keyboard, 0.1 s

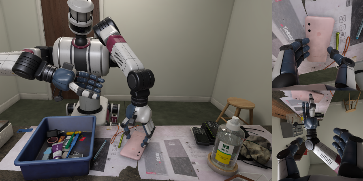R -129 218 567, 94 34 9, -10 0 100, 89, tips 0 -54 145, 23 52 147, 0 53 146, -23 52 147. L 29 396 544, 1 100 0, -94 1 35, 50, tips 0 37 145, 23 -31 147, 0 -31 147, -23 -31 147. Camera 431, 2 35 94, 100 -6 0

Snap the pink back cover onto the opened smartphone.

L> f2 x3 thumb 0 2 0
